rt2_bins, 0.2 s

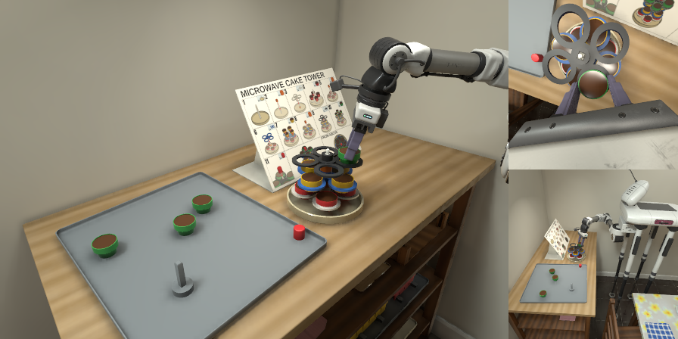R 596 -25 154, 22 14 -97, 55 -84 0, 51. Base. Camera 179 615 482, 69 -56 -46, -65 -76 -4

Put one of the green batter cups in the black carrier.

0 128 128 122 128 128 129 147 128 128 128
